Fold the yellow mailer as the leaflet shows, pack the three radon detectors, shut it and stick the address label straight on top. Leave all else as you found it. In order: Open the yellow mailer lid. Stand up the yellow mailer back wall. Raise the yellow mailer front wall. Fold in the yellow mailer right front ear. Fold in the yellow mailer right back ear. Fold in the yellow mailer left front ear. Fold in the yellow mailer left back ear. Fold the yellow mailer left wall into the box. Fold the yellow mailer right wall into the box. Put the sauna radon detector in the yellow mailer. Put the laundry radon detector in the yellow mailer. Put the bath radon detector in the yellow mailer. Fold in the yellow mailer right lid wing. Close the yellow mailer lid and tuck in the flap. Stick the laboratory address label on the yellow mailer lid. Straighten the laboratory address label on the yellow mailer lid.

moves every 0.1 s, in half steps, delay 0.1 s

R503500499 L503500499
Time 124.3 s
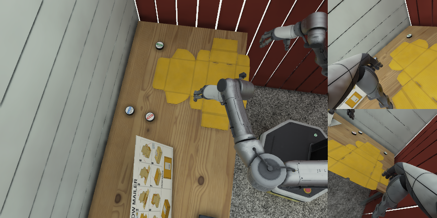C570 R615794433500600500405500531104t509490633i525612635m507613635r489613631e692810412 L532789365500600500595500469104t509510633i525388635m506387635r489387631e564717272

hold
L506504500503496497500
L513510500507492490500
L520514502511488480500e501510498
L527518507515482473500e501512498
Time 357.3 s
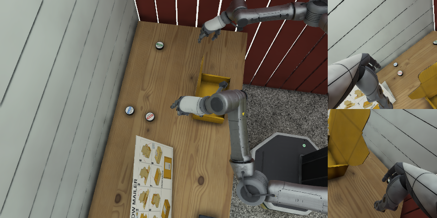C570 R530808458480598495405479476042t512511634i516591636m507547580r489543572e649754452 L500757341492600502597508477073t509510633i516388634m507453580r489456571e558755264

B546496500
B550496500
B553495500
B554495500
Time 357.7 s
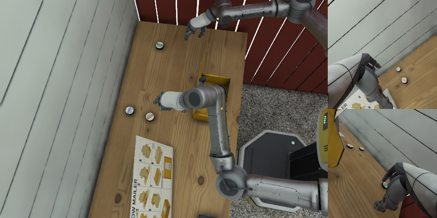C570 R511808463480598495405479476042t512511634i516591636m507547580r489543572e630754457 L481757347492600502597508477073t509510633i516388634m507453580r489456571e538755270

B553495500
L503498497 B551495499
B549495500
B546496500
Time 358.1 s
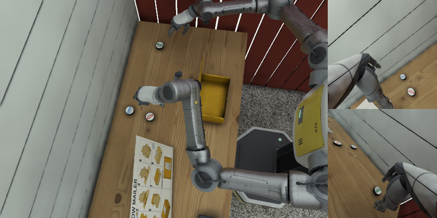C570 R490808470480598495405479476042t512511634i516591636m507547580r489543572e609753464 L460757353492600502597508477073t509510633i516388634m507453580r489456571e517755276

B541497500
B535497500
B528497500
B520498500
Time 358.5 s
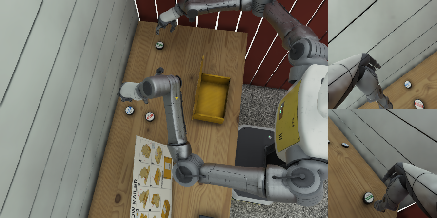C570 R475808473480598495405479476042t512511634i516591636m507547580r489543572e595753468 L445757357492600502597508477073t509510633i516388634m507453580r489456571e503755280

B512499500
hold
hold
hold
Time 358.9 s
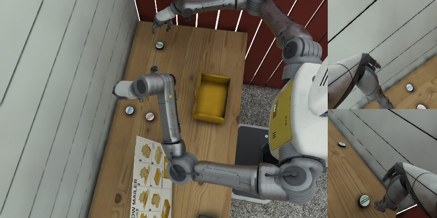C570 R473808474480598495405479476042t512511634i516591636m507547580r489543572e592753469 L442757358492600502597508477073t509510633i516388634m507453580r489456571e500755281

hold
hold
L505526497t501495501i501502501
L513552500501500498500t501494501i500505501
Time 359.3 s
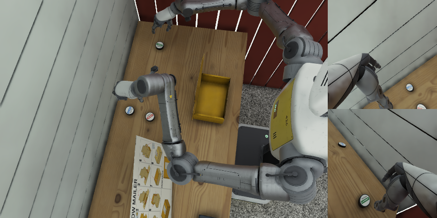C570 R472808474480598495405479476042t512511634i516591636m507547580r489543572e591753468 L443759358492600502597508477072t509509633i516388634m507453580r489456571e500756280

L517576499t501494501
L518586502499500497500t501495500i500505500
L520594502499500496500t500498500i500504500
L520594502499500496500t500494501i500507502m500500499r500500499
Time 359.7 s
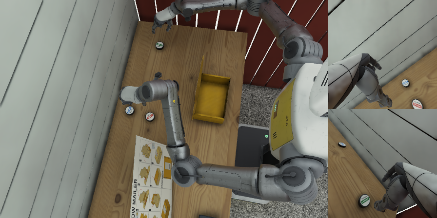C570 R473808474480598495405479476042t512511634i516591636m507547580r489543572e591753468 L446776358494600501597506477061t510501634i516396635m507453580r489456571e505766279

L521596500t500499500i500501500m499500500r500500501e525546487
L521596500499500497500t501496500i500503500m499500500r500500501
L519594500499500496500i500500499m500500501
L520594502t501497500i500503500e521534486
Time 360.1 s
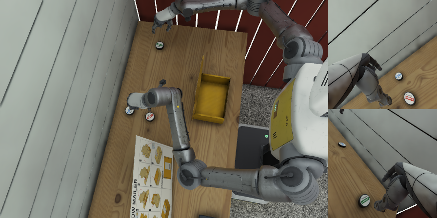C570 R473808474480598495405479476042t512511634i516591636m507547580r489543572e591753468 L450796359497600500597503477055t511497634i516399636m506453580r489456572e511776277

L520594502501500496500t501496500i500503500e520528483
L519594500501500496500i500504500
L519596500t501496500i500503500
L515594500501500498500t501497500i500503500
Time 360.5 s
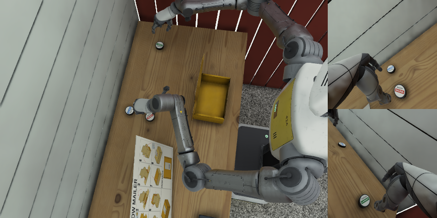C570 R473808474480598495405479476042t512511634i516591636m507547580r489543572e591753468 L454816360499600500597501477049t511493634i516403636m507453581r489456572e516783274

L511582499i500504500
L504562499
L503536499500500500500t500493500i500506500m500500498r500500499
Lt500499500i500499500m500500499
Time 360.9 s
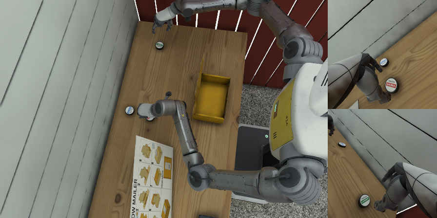C570 R473808474480598495405479476042t512511634i516591636m507547580r489543572e591753468 L455830360500600500597500477043t512490634i516408636m507453580r489456572e520787275

Lt500496500i500504500
Lt500503500i500498500m500500501
hold
hold
L501524498t500499500i500502500e500502500
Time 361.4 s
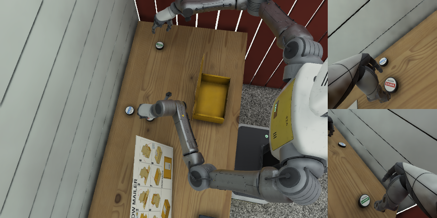C570 R473808474480598495405479476042t512511634i516591636m507547580r489543572e591753468 L455830360500600500597500477043t512490634i516408636m507453580r489456571e520787275

L500548500t500494500i500507500m500500498r500500498e506506502
L501554498t500499500i500501500m500501500r500500501
L503542499i500501500m500501500r500500501
L503526499t500501500i500499500m500500501
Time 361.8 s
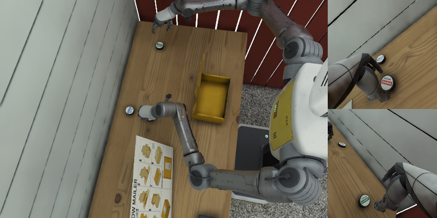C570 R473808474480598495405479476042t512511634i516591636m507547580r489543572e591753468 L455838360500600500597500477039t512487634i516411636m507453580r489456571e522789276

hold
hold
Lt500501500i500501500
Lt500497500i500504500
Lt501494500i500508500
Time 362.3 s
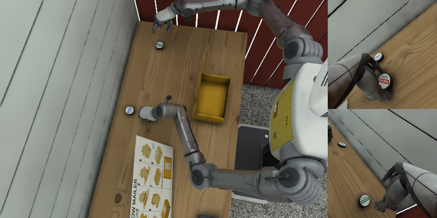C570 R473808474480598495405479476042t512511634i516591636m507547580r489543572e591753468 L455841360500600500597500477040t512488634i516411636m507453580r489456571e522789276

Lt502490500i500510500
Lt501492500i500505500
Lt500501500
Lt500499499i501508498m500500499r500500499
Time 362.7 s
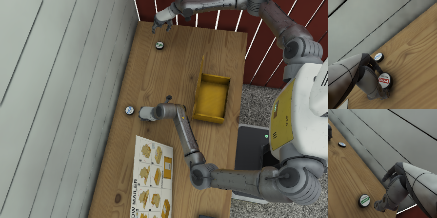C570 R473808474480598495405479476042t512511634i516591636m507547580r489543572e591753468 L455841360500600500597500477030t513482634i516418636m507453580r489456571e522789276

Lt500493499i501513498m500500496r500500497
Lt500487498i501515497
Lt501486498i501512498m500500497r500500497
Lt501483498i501514498m500500497r500500497
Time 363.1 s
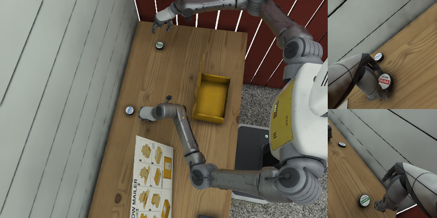C570 R473808474480598495405479476042t512511634i516591636m507547580r489543572e591754468 L455841360500600500597500477030t513483634i516422635m507453577r489456569e522789276

Lt501484498m500500497r500500497
Lt501484498i502515497m500500497r500500497
L501494498t501485498m500500497r500499497
L501464498t501485498m500500497r500499497
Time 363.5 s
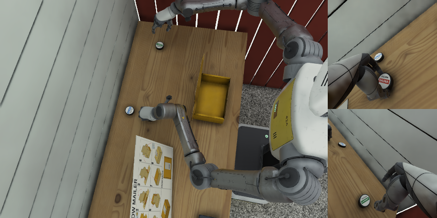C570 R473808474480598495405479476042t512511634i516591636m507547580r489543572e591754468 L455841360500600500597500477029t513483634i516422636m507453573r489456565e522789276

L503428499500502500500t501485498m500500497r500499497
L508404507500504500500t501485498m500500497
L515396519498508499500t501485498m500499498r500499498e470466507
L523398535499512497500t501485498m500499498e469460519
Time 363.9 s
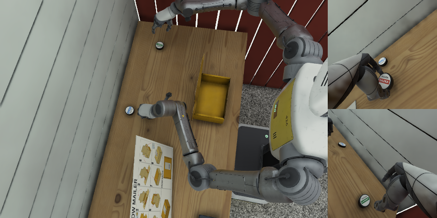C570 R473808474480598495405479476042t512511634i516591636m507547580r489543572e591753468 L456826362500600500597500475029t513483634i517422636m507453569r489455561e518785276

L530402545499518497500t501485498m500499499r500499499e470460528
L536408551497520497500t501485498e474460536
L537410554497522497500t501485498
L539408556499522496500t501485498
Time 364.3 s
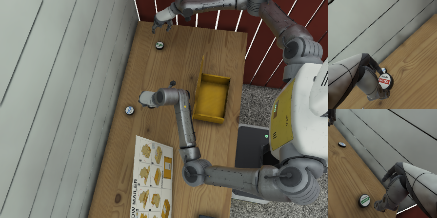C570 R473808474480598495405479476042t512511634i516591636m507547580r489543572e591754468 L462806371501600498593498463030t513483634i517422636m507452568r489454560e513777282

L537408556499522496500t501485498e464432535
L537410554499522496500t501485498e453410529
L537410554499522497500t501485498e457406530
L537410554499520497500t501485498e471416539
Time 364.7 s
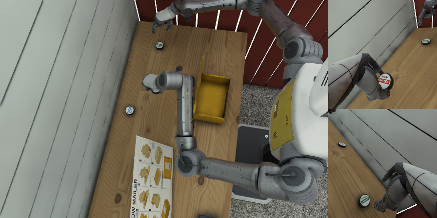C570 R472808474480598495405479476042t512511634i516591636m507547580r489543572e591753468 L469787383503600497586496449030t513483634i517422636m507452568r489454560e505761289

L537410554499520496500t501485498e474410542
L539410555499522496500t501485498e482414543
L546412553499522497500t501485498e492422546
L563422547501518498500t501485498e493424536
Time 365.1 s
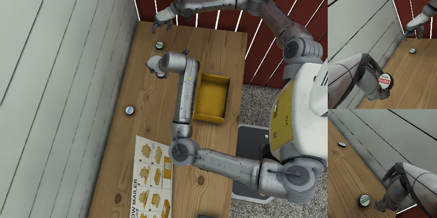C570 R473808474480598495405479476042t512511634i516591636m507547580r489543572e591753468 L477769395505600495577493436030t513483634i517422636m507452568r489454560e501744299

L578434540503514499500t501485498e495432530
L592454527502510501500t501485498e496444518
L604472517504506501500t501485498e500460519
L609488508504504501500t501485498e499464510
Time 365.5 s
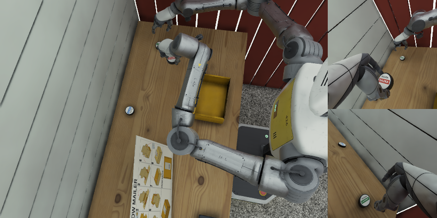C570 R473808474480598495405479476042t512511634i516591636m507547580r489543572e591753468 L494757403504600495570494429030t513483634i517422636m507452568r489454560e500731303

L613496502504502501500t501485498e500458513
L613500501503500503500t501485498e504454520
L613500501503500503500t501485498e510456528
L614506499504500501500t501485498e514464534
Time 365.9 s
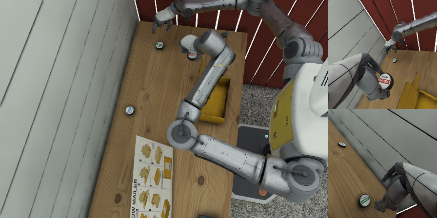C570 R473808474480598495405479476042t512511634i516591636m507547580r489543572e591753468 L517756405501600498570497428030t513483634i517422636m507452568r489454560e501723307

L610516497504498501500t501485498e519470540
L597544493502494501500t501485498e520494536
L577568489502490501500t501485498e521512534
L547590484500488500500t501485498e513530519
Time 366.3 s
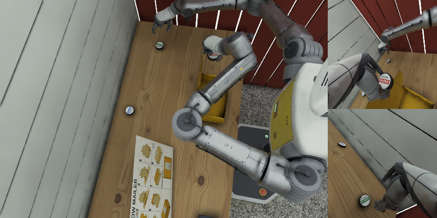C570 R473808474480598495405479476042t512511634i516591636m507547580r489543572e591753468 L538762405500600500572500431030t513483634i517422636m507452568r489454560e505720314

L523602480500486500500t501485498e510548509
L507610477500486500500t501485498e505564497
L503608478500486500500t501485498e508566496
L501610477500484500500e507546498
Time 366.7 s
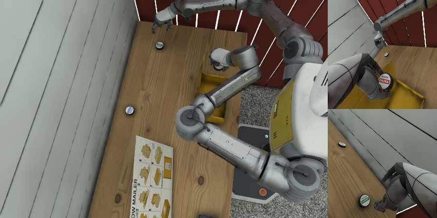C570 R472808474480598495405479476042t512511634i516591636m507547580r489543572e591753468 L543783401499600500578501438030t513483634i517422636m507452568r489454560e507732315

L501610477500484500500e508530502
L500608479500486500500e510534503
L502606482500488500500e513552500
L500600487e518580489
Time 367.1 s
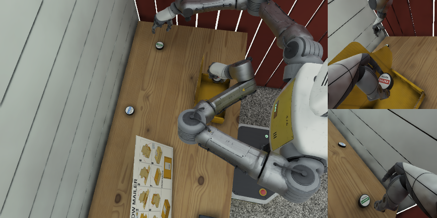C570 R473808474480598495405479476042t512511634i516591636m507547580r489543572e591754468 L543806397500600500585500447030t513483634i517422636m507452568r489454560e509740316

L501596492500496500500e525610474
L502596494e535628463
L503592497e544626462
L503576499e543600465
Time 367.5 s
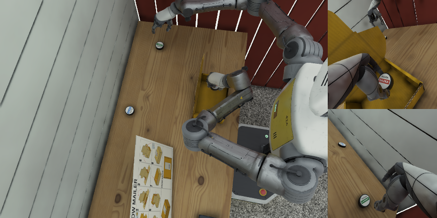C570 R473808474480598495405479476042t512511634i516591636m507547580r489543572e591753468 L542827396500600500586500449030t513483634i517422636m507452568r489454560e516764310

L503558499e536574474
L501542498e528550479
L501530498t501489499i501511498e519536485
L501516496t500496500i500504500
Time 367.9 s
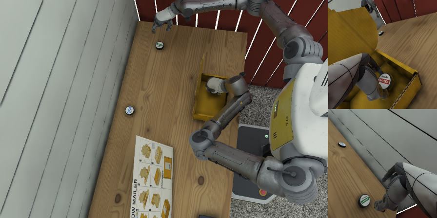C570 R473808474480598495405479476042t512511634i516591636m507547580r489543572e591753468 L543838396500600500586500449030t513483634i517422636m507452568r489454560e522776306

Lt500501500i500499500
L501500498
Li500499500
Lt500501500
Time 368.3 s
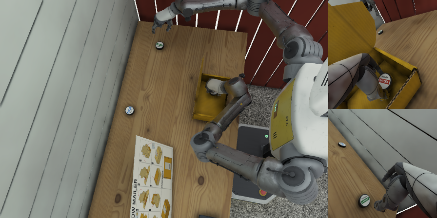C570 R473808474480598495405479476042t512511634i516591636m507547580r489543572e591754468 L543840396500600500586500449032t513485634i516420636m507452568r489454560e523777305

Lt499503500i500497500
hold
Li500496500m500501502r500501502
Lt500499500m500501506r500501506
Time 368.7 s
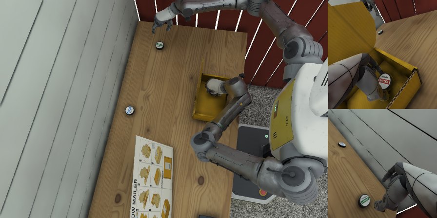C570 R473808474480598495405479476042t512511634i516591636m507547580r489543572e591754468 L543840396500600500586500449037t512487634i516417636m507452568r489454561e523777305

Lt500497500m500502508r500502508
Lm500501508r500502507
Lt500498500m500500506r500501505
hold
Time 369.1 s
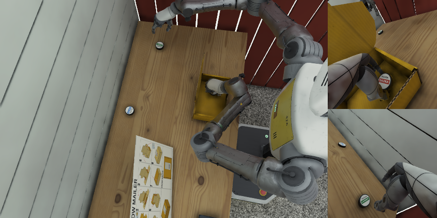C570 R473808474480598495405479476042t512511634i516591636m507547580r489543572e591754468 L543840396500600500586500449034t513485634i516415636m507454578r489457570e523777305

Lt500499500m500499502
L501494498r500500501
L501464498
L501430498
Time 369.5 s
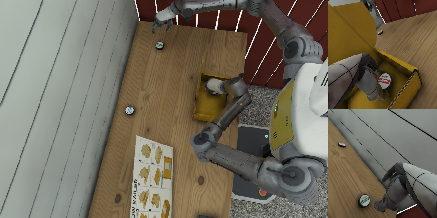C570 R473808474480598495405479476042t512511634i516591636m507547580r489543572e591754468 L542837396500600500586500449034t513484634i516415636m507453580r489456571e522776305

L501406498e475460511
L503394499e459424523
L501390503500504500500e449386536
L502388507500506500500i500499500e447360540
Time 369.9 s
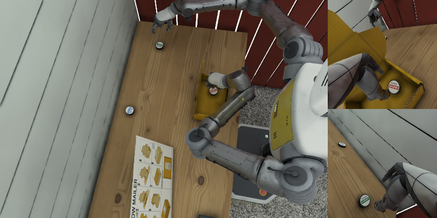C570 R473808474480598495405479476042t512511634i516591636m507547580r489543572e591753468 L543816396500600501586501448034t513484634i516415636m507453580r489456571e514762309

L501388511498510499500e456348538
L502388513498512499500t500501500e468344534
L501388515500514500500e479370520
L501388515500514500500i500499500e486406506
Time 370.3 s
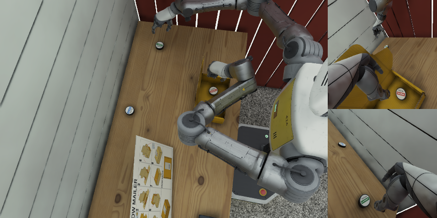C570 R473808474480598495405479476042t512511634i516591636m507547580r489543572e591753468 L542793399499600501581501442034t513484634i516414636m507453580r489456571e507732315

L503388516500516500500t500501500e490428499
L501388517500516500500t500501500e495432503
L491392516500514500500e493436496
Re496496499 L474398515498514499500t500501500i500499500e490440484
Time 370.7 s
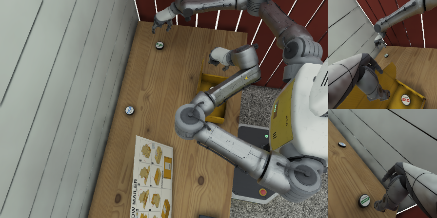C570 R473808474480598495405479476042t512511634i516591636m507547580r489543572e591754468 L542770403500600500574501433036t513485634i516414636m507453580r489456571e505718315

L446414510499512497500e486450472
L421438504499508497500e479468460
L401464500499504497500e475486452
L394486496497502497500e479494455
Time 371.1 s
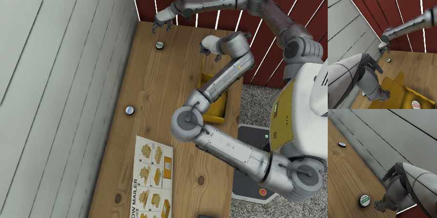C570 R473808474480598495405479476042t512511634i516591636m507547580r489543572e591753468 L527756405501600499570498429037t513486634i516413636m507453580r489456571e501710308

L391498494497500497500
L389498494499500497500
L389500494499500497500
L392504491499498497500
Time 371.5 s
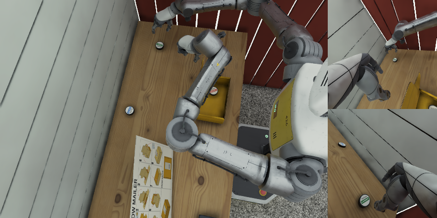C570 R473808474480598495405479476042t512511634i516591636m507547580r489543572e591753469 L503756404504600496569494428037t513486634i516413636m507453580r489456571e498711300

L393512487498496499500
L394522483498494499500t500501500e493510483
L401538475500490500500
L410552467501486503500i500499500
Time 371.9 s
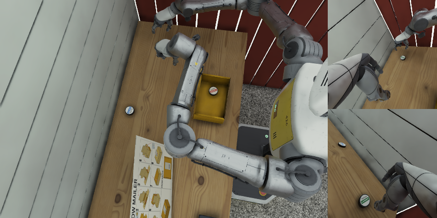C570 R473808474480598495405479476042t512511634i516591636m507547580r489543572e591753468 L481760401506600495572492431037t513486634i516413636m507453580r489456571e496713296

L420566462501482503500
L427572460501480504500t500501500
L432576457501478504500
L434578456503478505500i500499500e496548480
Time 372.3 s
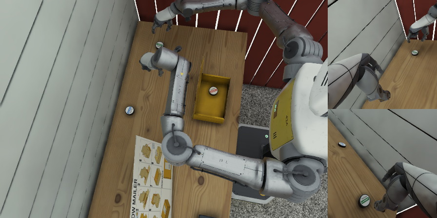C570 R473808474480598495405479476042t512511634i516591636m507547580r489543572e591753468 L465775393505600496581493442038t512487634i516412636m507453580r489456571e495723291

L434578456503478505500e498544479
L434578456503480505500t500501500e499542483
L434578458503480503500e503550490
L434576458501478503500i500499500e508550496
